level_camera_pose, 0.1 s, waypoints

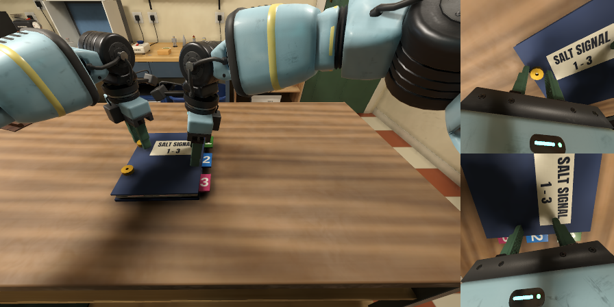R -88 300 351, -21 98 -2, -15 -1 99, 60. L -234 296 393, 0 100 0, 78 0 -63, 33. Base. Head -11 41. Camera 340, 0 66 75, 100 0 0
R478575338479598498485499599060 L441574348500600500578500437033 B500500500 E500500

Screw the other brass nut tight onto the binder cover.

L441574348500600500598500478033 E501500
